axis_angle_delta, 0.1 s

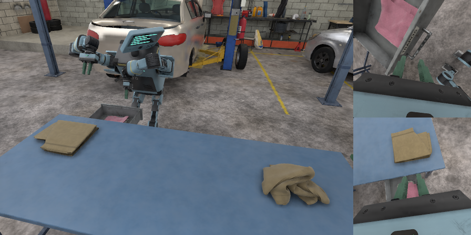R 622 -157 1115, 60 0 -80, 0 -100 0, 24. L 367 -18 833, 45 4 -89, -84 -31 -44, 33. Base. Camera 1831 675 1588, -84 -16 -51, -20 98 2

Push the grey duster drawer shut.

right position: 0.9 -0.9 1.6; rotation: 0.02 -1.00 0.01 4.6
left position: -0.5 -0.6 -1.9; rotation: 0.38 -0.36 -0.85 8.2; gripper: 3.6
base: 0.0 0.0 0.0
